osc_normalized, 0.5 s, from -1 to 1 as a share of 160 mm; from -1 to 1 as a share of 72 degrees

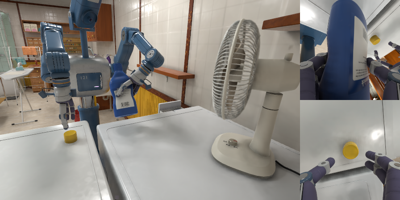R 623 -152 220, 0 1 -100, -98 21 0, 64, tips 0 -41 145, 12 41 146, -12 40 147. L 573 101 282, -21 -61 -76, 60 -69 39, 58, tips 0 41 145, 12 -37 146, -12 -31 146. Camera 1305 -132 518, -84 44 -32, 45 89 2

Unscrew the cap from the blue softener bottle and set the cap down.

[0.000, 0.000, 0.000, 0.000, 0.000, 0.000, -0.03, 0.000, 0.000, 0.000, 0.000, 0.000, 0.000, 0.000, 0.000, 0.000, -0.343, 0.384, 0.034, -0.005, -0.053, -0.325, 0.32, 0.000, 0.000, 0.000, 0.000, 0.000, 0.000, 0.000, 0.000, 0.000]
